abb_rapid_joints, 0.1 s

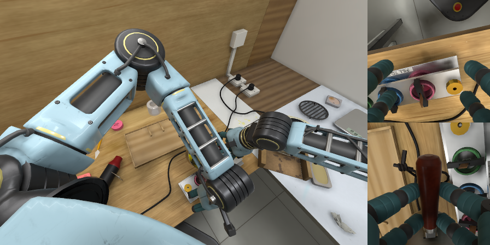R joints 86 31 -99 115 70 -61 -137, 429 18 152, 23 34 -91, -65 -65 -40, 14, tips 19 -14 130, 19 16 131, -19 15 131, -19 -12 130. L joints 100 7 -116 127 -99 72 -106, 257 15 106, 10 10 -99, -68 73 1, 70, tips 19 43 131, 19 -43 131, -19 -43 131, -19 43 131. Torso joints 684. Base. Head 26 51. Camera 122 33 627, 56 27 -78, 44 -90 0
T_ROB_R: MoveAbsJ [86.3,31.1,-98.8,114.7,69.8,-60.6,-137.3], vmax, fine, tool0;
T_ROB_R: g_MoveTo 14.3;
T_ROB_R: Set_thumb [18.7,-14.2,129.5];
T_ROB_R: Set_index [18.6,16.3,130.9];
T_ROB_R: Set_middle [-18.6,14.5,130.8];
T_ROB_R: Set_ring [-18.6,-12.1,129.9];
T_ROB_L: MoveAbsJ [100.5,6.8,-115.8,127.3,-98.9,72.1,-106.4], vmax, fine, tool0;
T_ROB_L: g_MoveTo 69.6;
T_ROB_L: Set_thumb [18.5,42.9,130.8];
T_ROB_L: Set_index [18.6,-42.9,131.1];
T_ROB_L: Set_middle [-18.6,-43.0,131.4];
T_ROB_L: Set_ring [-18.6,42.8,131.2];
Set_torso [683.8];
Set_base [0.0,0.0,0.0];
Set_head [25.8,51.5];

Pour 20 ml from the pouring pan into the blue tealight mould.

T_ROB_R: MoveAbsJ [81.4,32.8,-100.3,114.0,64.9,-50.0,-144.8], vmax, fine, tool0;
T_ROB_R: g_MoveTo 0.5;
T_ROB_R: Set_thumb [18.7,9.0,118.4];
T_ROB_R: Set_index [18.6,-23.5,102.9];
T_ROB_R: Set_middle [-18.6,-24.6,102.8];
T_ROB_R: Set_ring [-18.6,22.7,107.0];
T_ROB_L: MoveAbsJ [100.4,6.7,-115.8,127.3,-98.9,72.2,-106.4], vmax, fine, tool0;
T_ROB_L: g_MoveTo 69.7;
T_ROB_L: Set_thumb [18.5,43.3,130.7];
T_ROB_L: Set_index [18.6,-42.8,130.9];
T_ROB_L: Set_middle [-18.6,-42.9,131.4];
T_ROB_L: Set_ring [-18.6,42.6,131.0];
